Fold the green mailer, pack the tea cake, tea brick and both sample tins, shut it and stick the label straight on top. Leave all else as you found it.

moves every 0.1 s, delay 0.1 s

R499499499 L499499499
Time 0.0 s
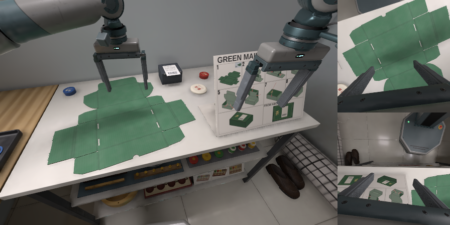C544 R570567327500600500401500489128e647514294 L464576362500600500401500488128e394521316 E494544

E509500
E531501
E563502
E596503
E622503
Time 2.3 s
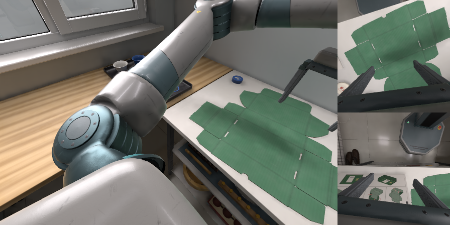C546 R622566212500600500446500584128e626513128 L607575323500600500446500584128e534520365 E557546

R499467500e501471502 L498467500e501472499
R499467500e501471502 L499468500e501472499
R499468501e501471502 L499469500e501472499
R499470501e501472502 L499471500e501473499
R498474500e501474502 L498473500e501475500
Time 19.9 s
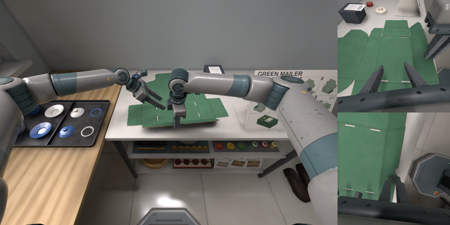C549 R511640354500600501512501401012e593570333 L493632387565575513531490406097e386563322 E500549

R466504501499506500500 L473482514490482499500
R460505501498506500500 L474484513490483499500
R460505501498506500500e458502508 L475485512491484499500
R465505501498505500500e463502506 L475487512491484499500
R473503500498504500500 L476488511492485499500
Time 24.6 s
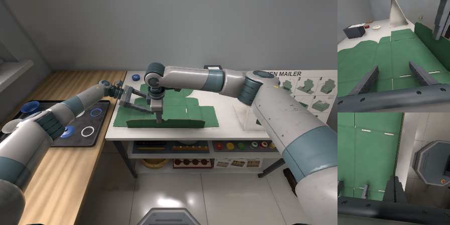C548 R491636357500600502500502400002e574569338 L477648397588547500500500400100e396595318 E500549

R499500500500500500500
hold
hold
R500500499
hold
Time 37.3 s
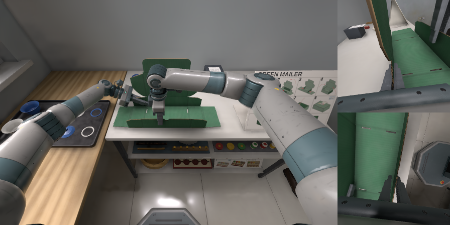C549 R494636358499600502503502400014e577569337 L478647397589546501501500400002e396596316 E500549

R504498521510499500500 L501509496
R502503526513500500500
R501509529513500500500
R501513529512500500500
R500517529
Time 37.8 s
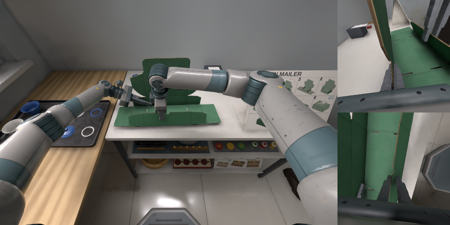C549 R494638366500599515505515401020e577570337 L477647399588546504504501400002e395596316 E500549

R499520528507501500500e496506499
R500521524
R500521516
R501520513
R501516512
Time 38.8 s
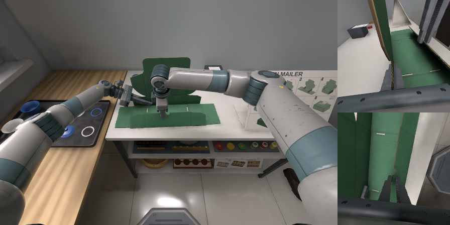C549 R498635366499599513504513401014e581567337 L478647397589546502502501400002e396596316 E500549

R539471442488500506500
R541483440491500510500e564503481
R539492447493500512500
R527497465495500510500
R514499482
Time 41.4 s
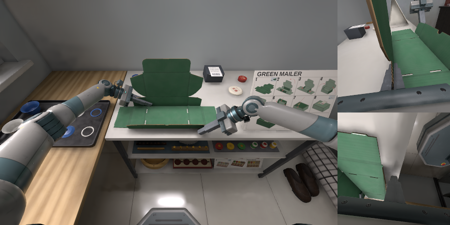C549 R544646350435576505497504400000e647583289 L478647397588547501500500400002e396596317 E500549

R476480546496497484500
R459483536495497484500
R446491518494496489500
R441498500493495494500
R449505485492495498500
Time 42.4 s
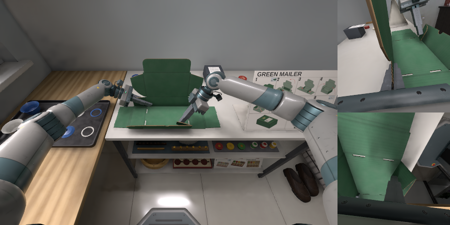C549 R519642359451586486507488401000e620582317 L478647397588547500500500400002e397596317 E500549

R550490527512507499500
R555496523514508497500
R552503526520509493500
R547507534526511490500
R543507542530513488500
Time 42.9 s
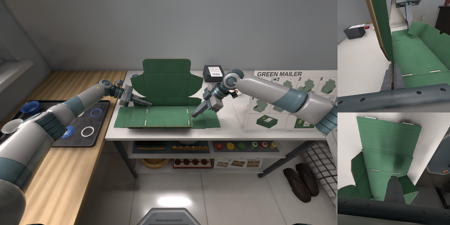C549 R540640371455589511496510401000e635577307 L478647397588547500500500400002e396596317 E500549

R541505548532514488500
R537502556530513492500
R530501562526511497500e500513494
R508500559518507500500e486513509
R485501547510504501500e474512521
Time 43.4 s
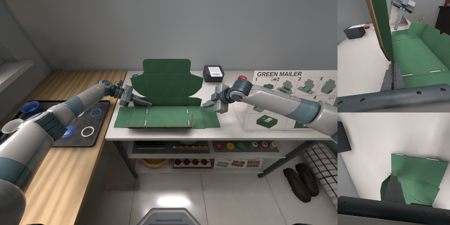C549 R556642394471579554482551416000e638581302 L478647397588547500500500400002e396596317 E500549

R469502518
R468503489501501503500
R471503465496498513500
R469503455491495523500
R461503457489493525500
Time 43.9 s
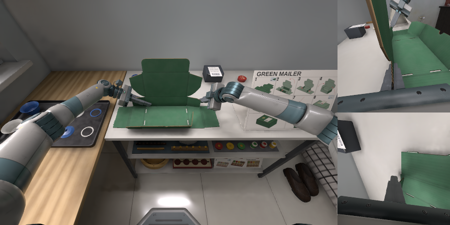C549 R547643395466575557477552418000e636585302 L476647397588547502502500400002e395596316 E500549

R456500465489493521500
R446499480491494513500
R440499497493495506500
R448499513
R461499522498498501500
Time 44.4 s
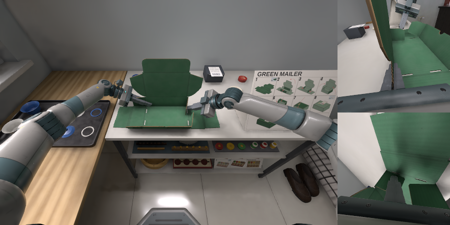C549 R526643386445571543474534410000e629589307 L477647397588547500500500400002e396596317 E500549

R479499518
R494500508
R515500489501501500500
R534500476e532494476
R550499475501501499500
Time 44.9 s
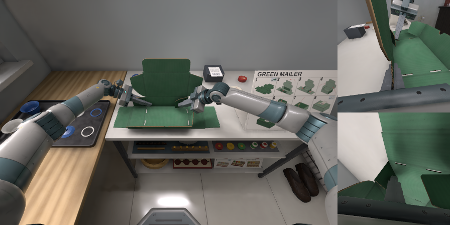C549 R522643389444572542475533409000e629589307 L478647397588547500500500400002e397596317 E500549

R556497483498499497500
R551494489490493493500e521480489
R541489490482488490500e504478507
R524489491484488492500e496483513
R510492494490493496500e496488510
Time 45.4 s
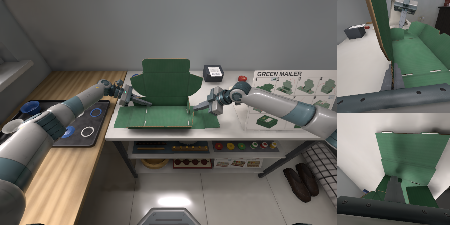C549 R543641382448580529484524404000e637581303 L477647397589547500500500400002e396596317 E500549

Re497496505
hold
hold
R520488488497498498540 L501501497500500497500
R540478475494497496540 L500493498500500495500
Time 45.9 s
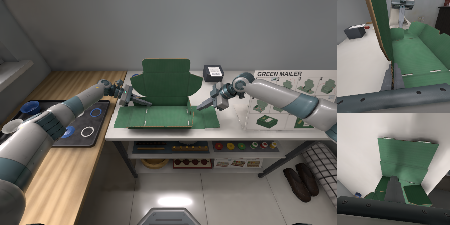C549 R544640381448583522488519402000e638579303 L477647397588547500500500400002e396596317 E500549

R556473465492496495540 L499491498500500494500
R561477460492495495540 L499490498501500494500
R563486459492495496540 L498491498501500494500
R561498460492496496518 L498493498501499494500
R542518466491496495500e514495480 L498495499501499495500
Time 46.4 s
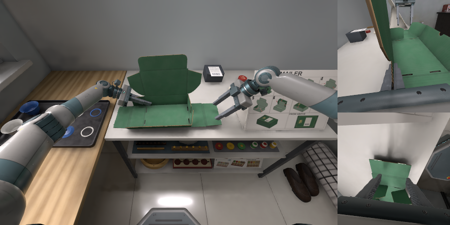C549 R569631365453588510495509401088e652569288 L477644396592540500500500400002e396597315 E500549

R518532474492496495500e501503497 L499496499500500495500
R493529484494496496500 L499497500
R480517492497498498500 L499499500500500498500
R478508495499499503500 L500502499501500503500
R481507495500500507500 L501505498501500507500
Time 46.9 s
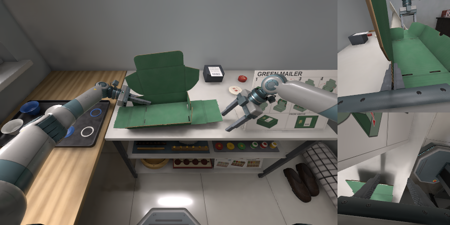C549 R572641357458591500500500400088e651571288 L476644396593536500500499400002e396598315 E500549

R475507495500500512500 L505506498501500508500
R468507497500499513500 L505507499501499506500
R459505498500499513500 L505510499501499504500
R454500498501500510500 L504512499
R457490492504503501500 L503510499
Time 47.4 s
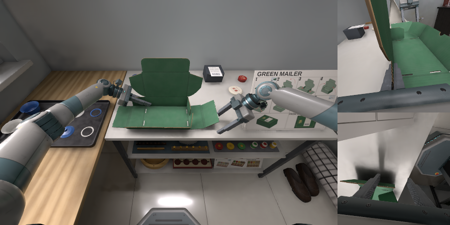C549 R560644356444583500499500400088e649578289 L477647396588547499499500400002e396595316 E500549

R461480485507507492500
R465478482510512484500
R467479484511516480500e481496528 L503509499502498502500
R466483488512518478500e466505541
R464486493512520476500e447508557
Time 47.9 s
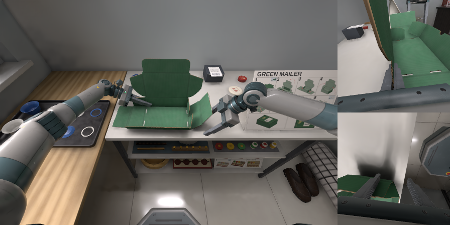C549 R545637351461590518485513402088e643576298 L477647397588547498498500400002e397596318 E500549

R465487502511519477500
R471489518509515479500
R480491533506509483500
R488493543503503487500
R492495542500498490500
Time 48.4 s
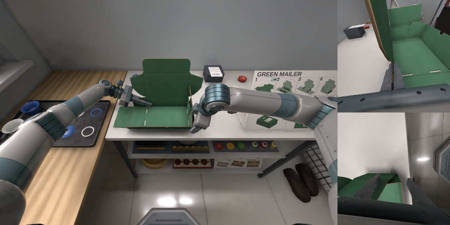C549 R533633356495593536471533410088e618576321 L478647397588547500500500400002e396596317 E500549

R491496530498494491500
R488497518496491493500
R484501509495489494500
R482506505494489496500
R480510502492487499500
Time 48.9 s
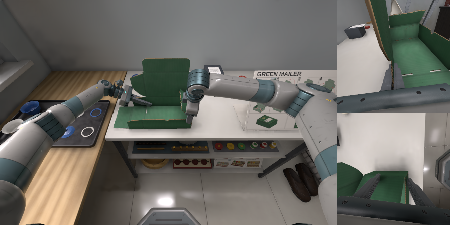C549 R529632367504595531484531406088e607572328 L477647397588547501501500400002e396596317 E500549

R479511502490487501500
R478512502489489501500
R480514501489491501500
R487520499488490501500
R499524498488487501500
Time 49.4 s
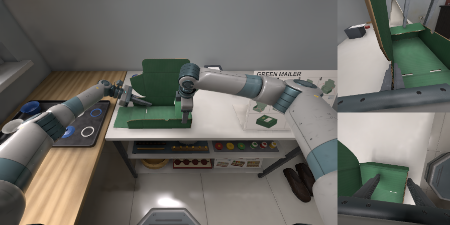C548 R521635368501598517500517402088e600573331 L477647397588547501501501400002e396596317 E500549

R512521495490480500500
R519515491493471499500
R521510484497461496500
R520505483501454493500
R518502490503450491500
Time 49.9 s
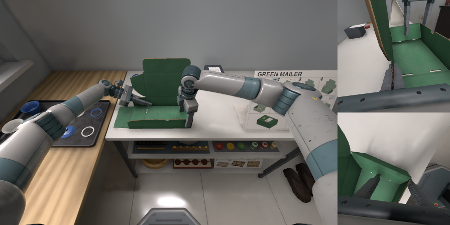C549 R525642364500600506540506408088e605573328 L478647397588547501501500400002e396596316 E500549

R516501500503448491500
R513501510502447490500
R509504515501447489500
R505510520501447489500
R503514519502454490500
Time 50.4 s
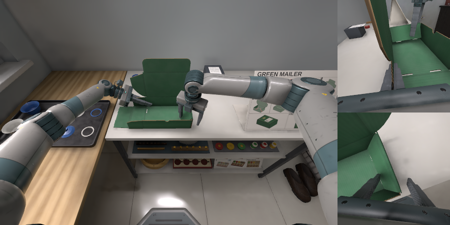C549 R531643366507599513594499465088e606568329 L478647397588547501501500400002e396596317 E500549

R502511513501471493500
hold
R500501501500496499500
R500500500
hold
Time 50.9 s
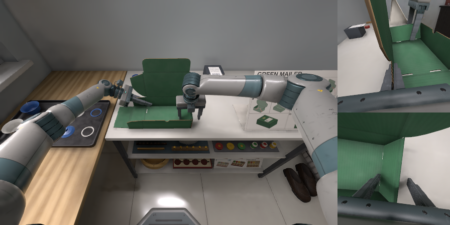C549 R531647370509598517600491499088e605567330 L478647397588547501501500400002e396596316 E500549

hold
R501500500501500500460
R501500500500500500460
R501500500500500500460
R501500500500500500460
R501500499500500499468
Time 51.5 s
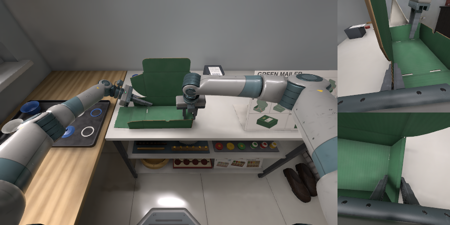C549 R531647370508598517600492499030e605567330 L478647397589546501501500400002e396596316 E500549

hold
hold
R499501501
R499501501500501496497
R499501501500501496497
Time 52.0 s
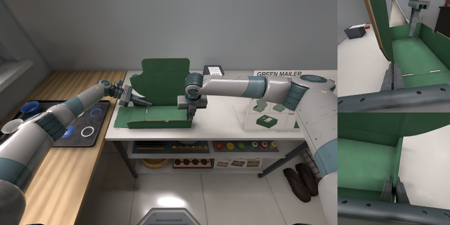C549 R532646370505598518600495500010e607567329 L477647397589546500500500400002e396596317 E500549

R499501501500502496497
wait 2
R499505501500501497500
R499508501500501498500
R498510501500501500500
R497512501500500500500
R497515501500500501500
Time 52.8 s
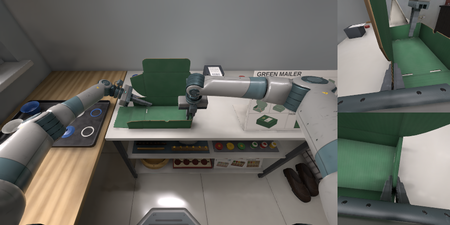C548 R531647370502598518600498500009e608568328 L477647397588547501501500400002e396596317 E500549

R497518501500500501500
R498519501500501499500
R499518500499501497500
R499517499499501497500
hold
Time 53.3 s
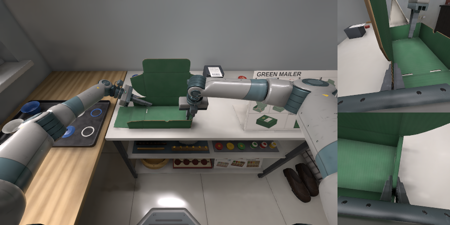C548 R531649371501598518600499500009e608570328 L477647398588547501501501400002e396596317 E500549

hold
hold
hold
R499506499499501498495 L501501497500501499512
R499502499499500499495 L497495497
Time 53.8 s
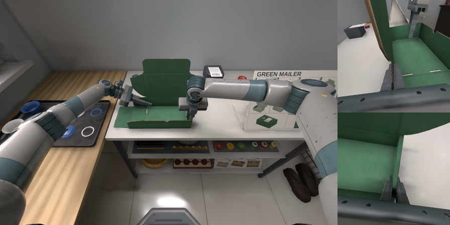C548 R531650371501598518600499500009e608570328 L477648397588548500500500400014e396596317 E500549

R499501499 L479487499500500499500
L458485499
L443486499
L439488498
L443491499502498504500e478484494
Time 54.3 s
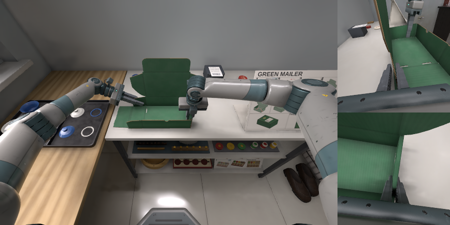C549 R531650370501598518600499500008e609570327 L461643396588547501500500400014e389592313 E500549

L452493501504496509500
L464497503507491517500
L475500504510488523500
L482501505512486527500
L488499507512486526500
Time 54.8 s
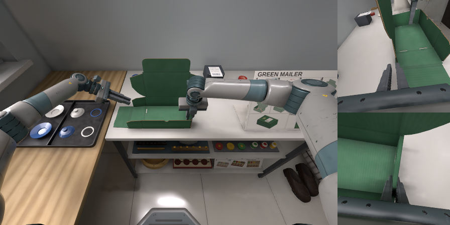C549 R531650370501598518600499500008e609570327 L445643398572567517512513402014e373582305 E500549

L507499515509490518500
L526499520
L536502509
L535502489501499501500
L526502465502498500500
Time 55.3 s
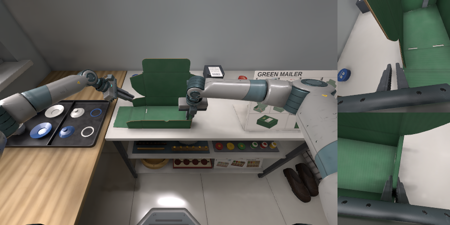C549 R531650370501598518600499500008e609570327 L453643402559576529518523404014e373578308 E500549

L520499452504497500500
L527499451505496499500
L540498459506496499500
L554499475505496499500
L559499491505497500500e524512520
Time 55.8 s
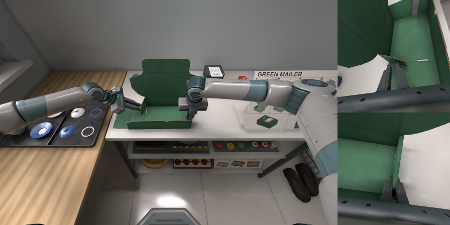C549 R531650370501598518600499501008e609570327 L467643385557573538524530408014e368578302 E500549

L552500507503498500500
L540499516502499500500
L523499514
L507499505
L484499492500500500500
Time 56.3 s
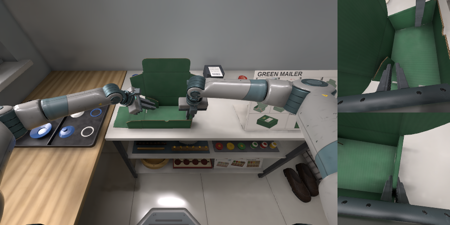C549 R531650370501598518600499500008e609570327 L483643388556572541525533409014e377581310 E500549

L464498481498501500500
L449498479495504501500
L444498480491507502500
L446498472486510505500
L448497459482513508500
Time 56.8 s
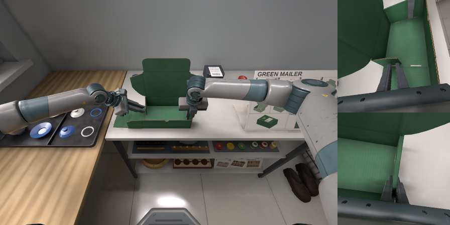C549 R531650370501598518600499500008e609570327 L463643380556577531519525405014e365575301 E500549

L449497449481513509500
L450497444482512508500
L462498438486509505500e478485475
L478498435490506503500e478486473
L502499436494504502500e484493478
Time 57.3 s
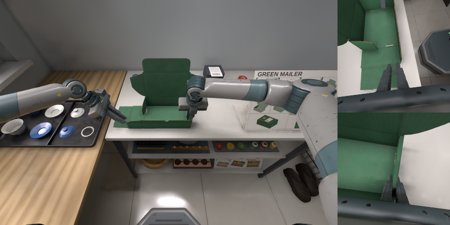C549 R531650370501598518600499500008e609570327 L444642356551586504502504400014e355567290 E500549

L522501444496502501500e493500489
L540503464e507506509
L547505487499501498500
L531503513
L508501533
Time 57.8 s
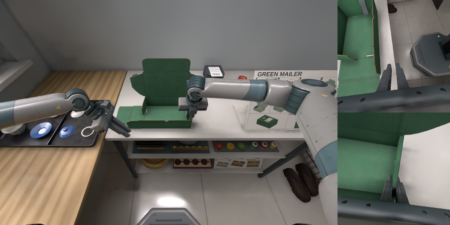C549 R531650370501598518600499500008e609570327 L458644344551586501500501400014e357569293 E500549

L497497547499501500500
L503496553498501501500
L522495549497501501500
L539496540497501502500
L552497525496502502500e547502544
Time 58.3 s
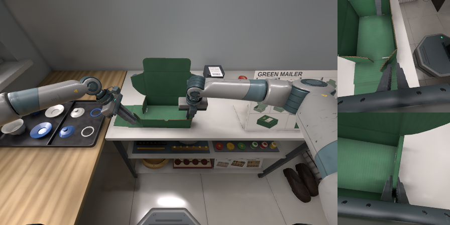C549 R531650370501598518600499499008e609570327 L463643364551586496498497400014e370571307 E500549

L557498510495503501500e547502540
L551499494494504500500
L541499484494504500500
L523500484495503500500
L508500492498501500500
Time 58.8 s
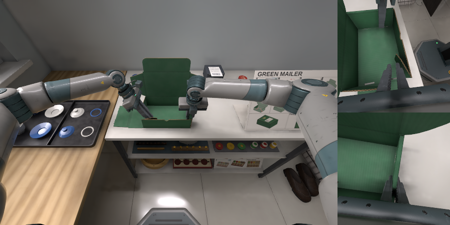C549 R531650370501598518600499500008e609570327 L482643363549586486493488401014e384571319 E500549

L489499505503498500500
L473498515507496500500
L460498514508496500500
L454498507506497500500
L452495503502499501500
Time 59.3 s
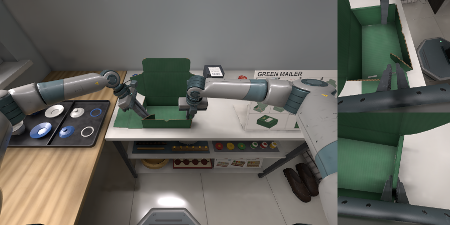C549 R531650370501598518600499500008e609570327 L471642367550587494497495400014e376570313 E500549

L453490504499500503500
L467491504498501503500
hold
hold
hold
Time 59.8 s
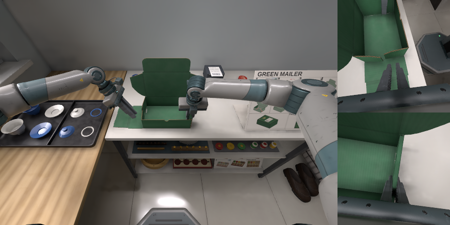C549 R531650370501598518600499500008e609570327 L458640369547588493496494400014e371568309 E500549

hold
hold
L500499499
L499499500
hold
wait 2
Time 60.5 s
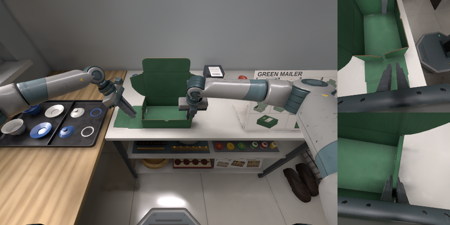C549 R531650370501598518600499500008e609570327 L458640369547588493496494400014e371568310 E500549

L489489500506511500540
L477478501512522500540
L468470501516529500540
L466469501517532500518e486485489
R500499499500500502500 L465472501517532500500e487484490
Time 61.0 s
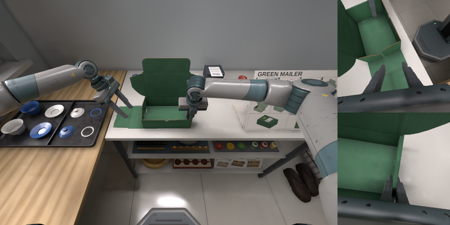C549 R531650370501598518600499500008e609570327 L449632369545589493467510406063e367564306 E500549

R500498499500500504500 L465475502518532500500
R500498499500500506500 L463481501518532500500
R500498499500500507500 L462487500518533500500
R501498499500501508500 L460494499517533500500
R501498499500501508500 L460499499517533500500
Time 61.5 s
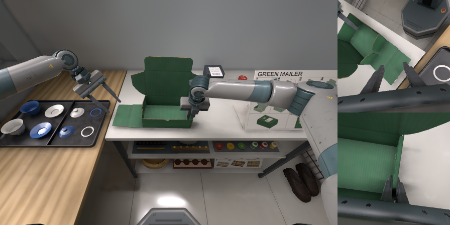C549 R531649369494598518600507500008e613571325 L432624370543590496428532439063e360560299 E500549

R501498499500500508500 L461506499517532500500
R501499499500500508500 L466513500518532500500
R501499500500500508500 L477527499518532500500
R501498500500500508500 L490537499517531500500
L507530499512521500500
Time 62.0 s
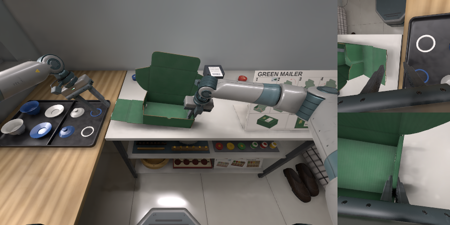C549 R531649370482597517598518500008e619573321 L419632370543590499410542490063e356564293 E500549

R501499499 L520516499506511500500
R500499498501500498500 L525506499502503497500
R500499498501500494500 L524506499501501493500
R495499498500500493500 L531509499500500490500e507511506
R492498499500500493500 L539511499500500490500
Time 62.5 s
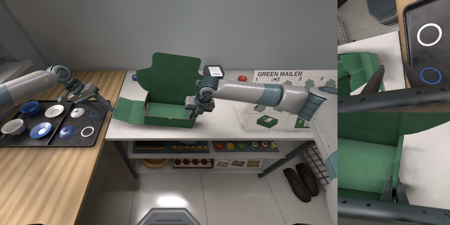C549 R532650370488598518599512500008e617572322 L427638370548587500413548501062e358569294 E500549

R496499500500500493500 L544510499500499491500
R499499499500500492500 L546506498500500491500
R499499499500500493500 L545499498500500490500
R496500499500500496500 L545493498500500488500
R497501500500500498500 L547489498500500488500
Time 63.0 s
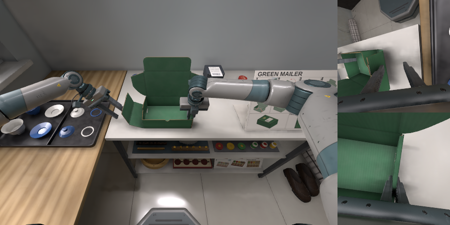C549 R532650370500598518600500500008e610570327 L445640370561579500421561501062e362574297 E500549

L546485499500500489500
L548483498500500491500
L550484499500500494500e517505517
L552485498500500499500e521498524
L550487498500500505500
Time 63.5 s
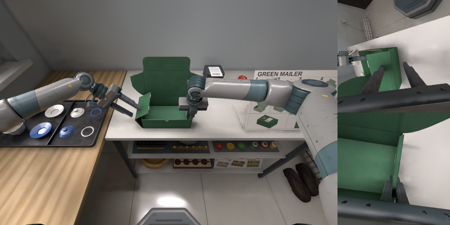C549 R531650370501598518600499500008e609570327 L466634370570572500428570500063e368577302 E500549

L537494498500500516500
L522502499500500525500
L510509499500500532500
L505512500500500534500
L502515500500500533500
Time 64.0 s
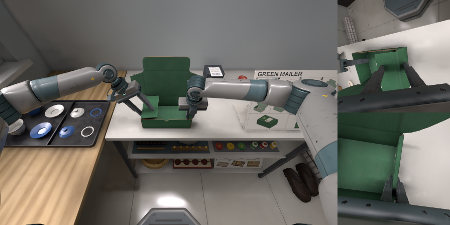C549 R531650370501598518600499500008e609570327 L476635370541591500409541500063e381567318 E500549

L499517500500500531500
L495520500500500529500
L490520500501500526500
L483520500501500522500
L478520499501500517500
